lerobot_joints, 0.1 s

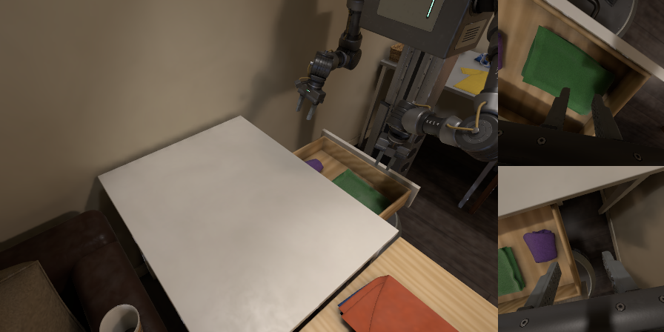R joints -15 8 -14 125 -28 -97 39, 324 -197 912, 23 -6 -97, 6 -100 7, 60. L joints 44 31 -106 118 -64 -54 14, 227 172 851, 3 -7 -100, -43 90 -8, 32. Torso joints 939. Base. Camera 1113 628 1627, -39 -63 -68, -85 52 0
{"right_j1.pos": -15.1, "right_j2.pos": 7.5, "right_j3.pos": -13.8, "right_j4.pos": 124.6, "right_j5.pos": -28.1, "right_j6.pos": -96.9, "right_j7.pos": 39.4, "right_grip.pos": 54, "left_j1.pos": 44.1, "left_j2.pos": 30.5, "left_j3.pos": -106.3, "left_j4.pos": 118.2, "left_j5.pos": -64.2, "left_j6.pos": -54.3, "left_j7.pos": 13.8, "left_grip.pos": 29, "t1.pos": 938.8, "forward.pos": 0.0, "left.pos": 0.0, "turn_left.pos": 0.0}

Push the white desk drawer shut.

{"right_j1.pos": -15.1, "right_j2.pos": 7.5, "right_j3.pos": -13.7, "right_j4.pos": 124.6, "right_j5.pos": -28.1, "right_j6.pos": -96.9, "right_j7.pos": 39.4, "right_grip.pos": 54, "left_j1.pos": 39.7, "left_j2.pos": 33.7, "left_j3.pos": -105.2, "left_j4.pos": 120.1, "left_j5.pos": -57.1, "left_j6.pos": -58.7, "left_j7.pos": 14.7, "left_grip.pos": 27, "t1.pos": 938.8, "forward.pos": 0.1, "left.pos": 0.0, "turn_left.pos": 0.0}
